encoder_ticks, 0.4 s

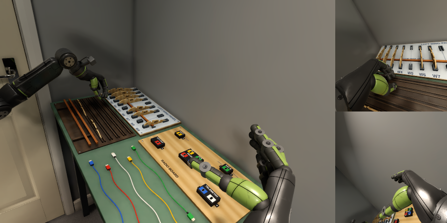R joints 2 24 34 118 -74 61 -150, 416 -275 288, 19 98 7, 94 -20 26, 96, tips 15 -12 123, 21 106 124, 4 106 125, -13 107 122, -28 104 102. L joints 10 40 13 106 36 -81 37, 486 429 63, 15 -27 -95, -85 -52 2, 12, tips 15 -33 124, 24 -60 126, 6 -61 125, -10 -40 66, -21 -39 59. Torso joints 453. Base. Camera 174 -407 484, 57 67 -49, 79 -61 9
2070,2320,2430,3389,1210,2743,339,96,15,-12,123,21,106,124,4,106,125,-13,107,122,-28,104,102,2161,2509,2200,3255,2463,1122,2470,12,15,-33,124,24,-60,126,6,-61,125,-10,-40,66,-21,-39,59,453,0,0,2048

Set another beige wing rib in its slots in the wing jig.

2071,2320,2429,3388,1209,2742,339,96,15,-12,123,21,106,124,4,106,125,-13,107,122,-28,104,102,2025,2593,2361,3183,2781,1161,2095,13,15,-33,124,24,-60,126,6,-60,125,-10,-40,65,-21,-39,59,453,0,0,2048
